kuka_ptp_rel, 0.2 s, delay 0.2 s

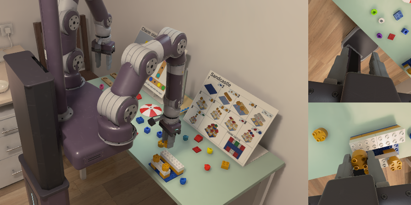R joints -13 36 36 103 -3 6 21, 363 -117 108, -1 -1 -100, -8 -100 1, 30. L joints 24 -1 11 138 0 31 11, 274 284 324, 1 0 -100, 57 -82 0, 41. Torso joints 811. Base. Camera -396 -916 1057, 53 64 -56, 80 -60 7

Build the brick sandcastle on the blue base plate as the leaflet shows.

R: PTP_REL {A1 -0.03, A2 0.12, A3 -0.02, A4 -0.09, A5 0.21, A6 -0.02, A7 -0.18}
R: GRIP(20.3)
L: PTP_REL {A1 0.06, A2 -0.02, A3 0.00, A4 0.01, A5 0.02, A6 0.01, A7 -0.08}
